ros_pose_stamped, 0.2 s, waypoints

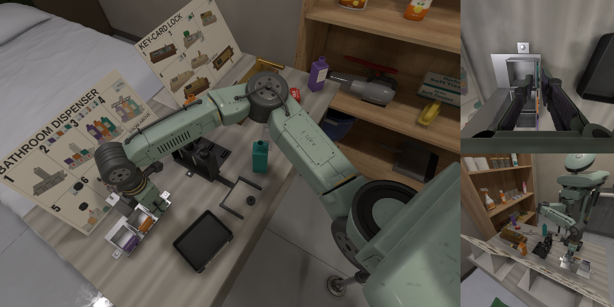R 642 325 837, 0 -1 -100, -94 -33 1, 16. Base. Camera 258 271 1509, 48 -28 -83, -61 -79 -9
pose: {position: {x: 0.6424, y: 0.3250, z: 0.8367}, orientation: {x: 0.816, y: -0.578, z: 0.001, w: 0.005}}
gripper: {position: 0.0160}
base: {forward: 0.0000, left: 0.0000, turn_left: 0.000}

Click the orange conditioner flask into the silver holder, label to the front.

pose: {position: {x: 0.6424, y: 0.3251, z: 0.8369}, orientation: {x: 0.816, y: -0.578, z: 0.001, w: 0.005}}
base: {forward: 0.0000, left: -0.0002, turn_left: 0.000}
